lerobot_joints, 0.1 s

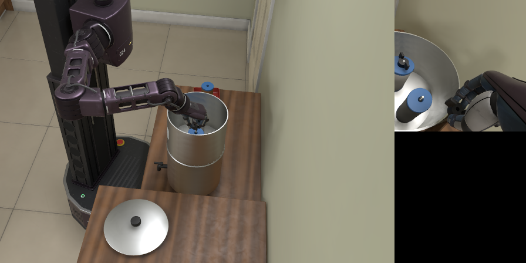R joints 112 69 -108 107 100 -54 -3, 491 -237 285, 0 0 -100, 77 64 0, 14, tips 13 27 104, 20 54 105, 5 54 105, -8 35 47, -18 35 43. Torso joints 660. Base. Camera 841 -1196 1368, -22 64 -74, 93 38 4
{"j1.pos": 112.4, "j2.pos": 68.9, "j3.pos": -107.6, "j4.pos": 107.2, "j5.pos": 100.1, "j6.pos": -54.2, "j7.pos": -3.0, "grip.pos": 18, "thumb_x.pos": 12.6, "thumb_y.pos": 27.4, "thumb_z.pos": 104.1, "index_x.pos": 20.4, "index_y.pos": 54.4, "index_z.pos": 105.0, "middle_x.pos": 4.9, "middle_y.pos": 53.9, "middle_z.pos": 104.8, "ring_x.pos": -8.4, "ring_y.pos": 35.2, "ring_z.pos": 47.0, "little_x.pos": -18.3, "little_y.pos": 35.2, "little_z.pos": 43.0, "t1.pos": 660.3, "forward.pos": 0.0, "left.pos": 0.0, "turn_left.pos": 0.0}

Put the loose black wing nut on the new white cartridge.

{"j1.pos": 110.7, "j2.pos": 65.4, "j3.pos": -107.7, "j4.pos": 111.4, "j5.pos": 98.9, "j6.pos": -51.2, "j7.pos": -1.3, "grip.pos": 0, "thumb_x.pos": 13.6, "thumb_y.pos": 39.1, "thumb_z.pos": 100.4, "index_x.pos": 19.2, "index_y.pos": 48.7, "index_z.pos": 103.9, "middle_x.pos": 4.9, "middle_y.pos": 48.0, "middle_z.pos": 102.8, "ring_x.pos": -8.8, "ring_y.pos": 34.6, "ring_z.pos": 47.3, "little_x.pos": -18.0, "little_y.pos": 35.3, "little_z.pos": 43.1, "t1.pos": 660.5, "forward.pos": 0.1, "left.pos": 0.0, "turn_left.pos": 0.0}
